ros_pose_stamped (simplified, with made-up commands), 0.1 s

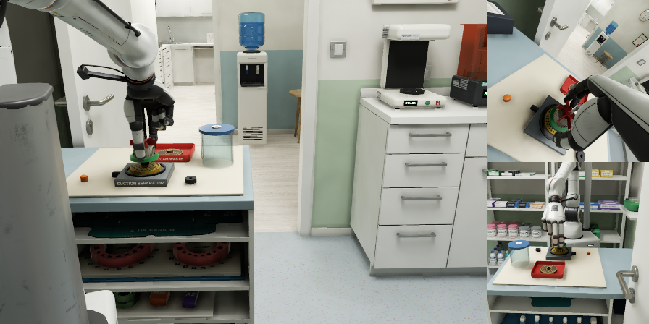R 534 -214 93, 0 1 -100, 96 -27 0, 78, tips 21 15 176, 34 116 178, 9 115 178, -14 60 81, -31 58 74. Base. Camera -517 -143 397, 90 -29 -32, -31 -95 -1
pose: {position: {x: 0.5339, y: -0.2142, z: 0.0931}, orientation: {x: -0.798, y: -0.603, z: -0.001, w: 0.003}}
gripper: {position: 0.0785}
thumb: {thumb_x: 0.0214, thumb_y: 0.0155, thumb_z: 0.1763}
index: {index_x: 0.0343, index_y: 0.1156, index_z: 0.1781}
middle: {middle_x: 0.0091, middle_y: 0.1149, middle_z: 0.1780}
ring: {ring_x: -0.0144, ring_y: 0.0598, ring_z: 0.0814}
little: {little_x: -0.0309, little_y: 0.0579, little_z: 0.0741}
base: {forward: 0.0000, left: 0.0000, turn_left: 0.000}

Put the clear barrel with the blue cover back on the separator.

pose: {position: {x: 0.5347, y: -0.2151, z: 0.1299}, orientation: {x: -0.798, y: -0.603, z: -0.001, w: 0.004}}
gripper: {position: 0.1057}
thumb: {thumb_x: 0.0214, thumb_y: 0.0017, thumb_z: 0.1763}
index: {index_x: 0.0333, index_y: 0.1303, index_z: 0.1781}
middle: {middle_x: 0.0091, middle_y: 0.1301, middle_z: 0.1780}
ring: {ring_x: -0.0146, ring_y: 0.0586, ring_z: 0.0880}
little: {little_x: -0.0304, little_y: 0.0564, little_z: 0.0808}
base: {forward: 0.0000, left: -0.0001, turn_left: 0.000}
